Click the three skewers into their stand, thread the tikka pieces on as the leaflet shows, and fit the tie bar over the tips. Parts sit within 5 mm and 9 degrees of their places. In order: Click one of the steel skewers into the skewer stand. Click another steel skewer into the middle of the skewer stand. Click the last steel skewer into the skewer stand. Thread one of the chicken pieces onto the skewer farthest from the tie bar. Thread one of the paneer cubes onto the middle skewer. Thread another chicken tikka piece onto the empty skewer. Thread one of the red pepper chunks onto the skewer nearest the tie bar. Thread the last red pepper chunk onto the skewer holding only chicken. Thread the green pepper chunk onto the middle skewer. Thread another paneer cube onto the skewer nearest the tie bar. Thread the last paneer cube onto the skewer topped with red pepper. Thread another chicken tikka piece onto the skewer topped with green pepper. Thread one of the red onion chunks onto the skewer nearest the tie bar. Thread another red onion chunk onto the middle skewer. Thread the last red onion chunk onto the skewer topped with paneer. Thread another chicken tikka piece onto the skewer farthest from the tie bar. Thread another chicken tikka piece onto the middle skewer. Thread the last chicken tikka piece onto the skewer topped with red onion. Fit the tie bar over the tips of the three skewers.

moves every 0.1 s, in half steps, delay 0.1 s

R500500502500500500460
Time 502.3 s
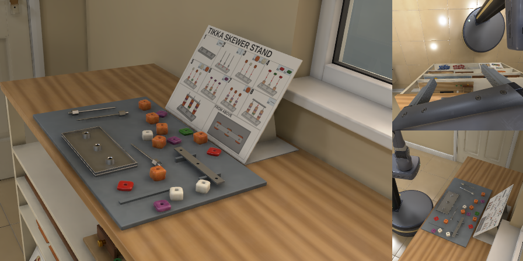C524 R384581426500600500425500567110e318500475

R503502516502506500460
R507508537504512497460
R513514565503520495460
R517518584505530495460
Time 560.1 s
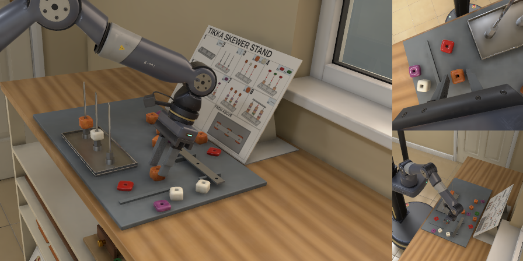C524 R485638492464591480451500587043e433544489

hold
hold
R498498500500500500483
hold
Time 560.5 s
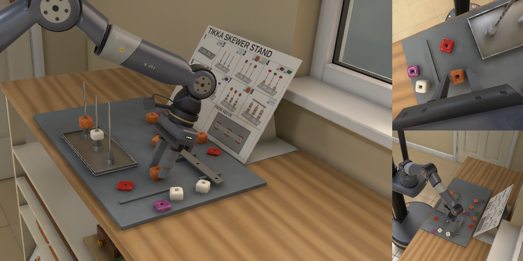C524 R485639492464591480451500587042e433544489

hold
hold
R500494498
R498476498
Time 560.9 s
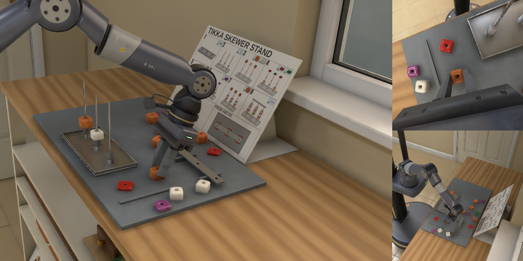C524 R485639492464591480451500587028e433544489

R496452501
R485426509
R475414517500498500500
R460410525500496500500
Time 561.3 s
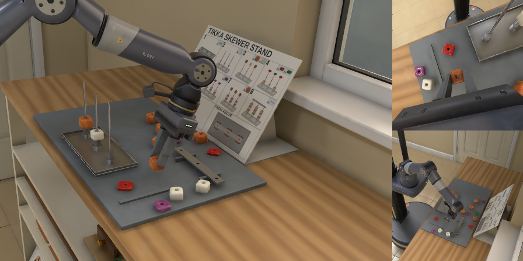C524 R484627493465591480451500587028e428536489

R449418533500496500500
R446422538500496500500
R444422538
R443424536500496502500
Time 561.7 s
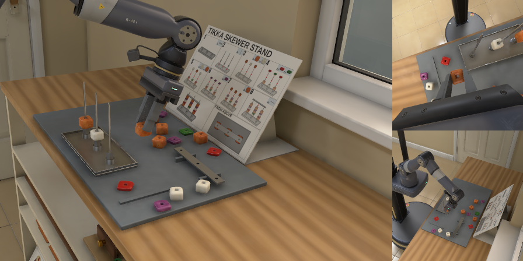C524 R473610501466592479448500586028e416523492

R445426534500496502500
R455438530
R467456520500498500500
R484478511
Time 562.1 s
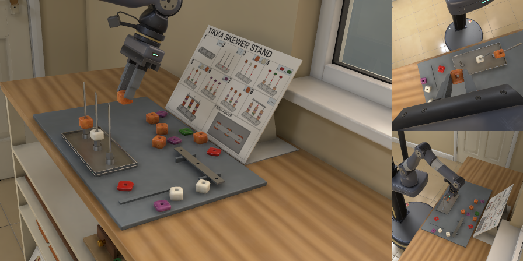C524 R464597507466591478447500585028e407517493

R494492503
hold
hold
hold
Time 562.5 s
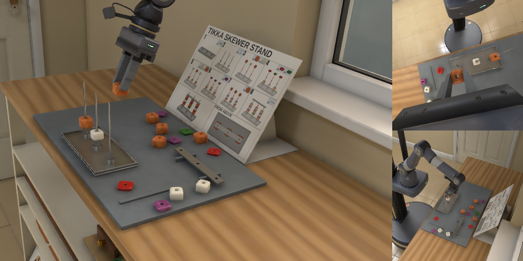C524 R462594509466591478446500584028e405515493

hold
R499500496
hold
R500500498
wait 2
R482502489
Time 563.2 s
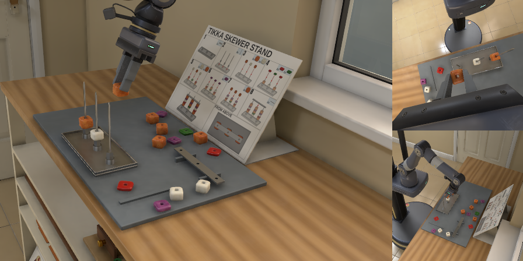C524 R462594509466591478446500584028e406516493

R466506480
R468508479
R477510484
R488512492
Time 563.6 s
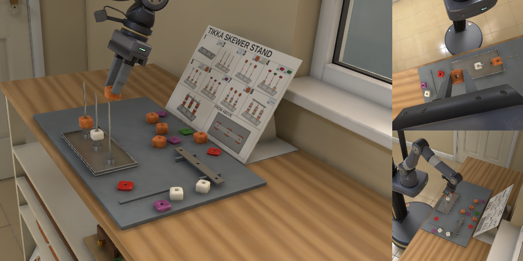C524 R456596505466591478446500584028e401512491

R495516497500502500500
R498522498
R498530498
R498550498
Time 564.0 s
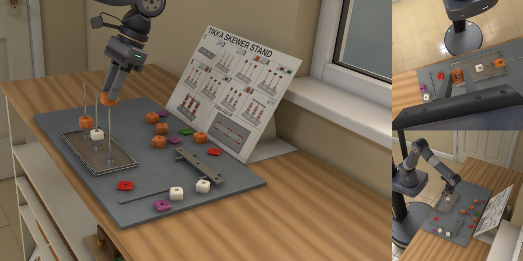C524 R455600505466591478447500585028e402513491

R500570500
R500582500
R500582500
R498578498
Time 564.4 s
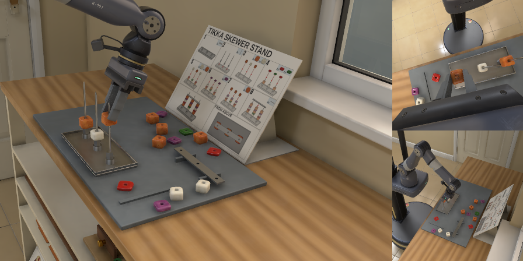C524 R455616505465591478447500585028e409518493

R498566498
R498550498
R500530498500500500512
R500512500
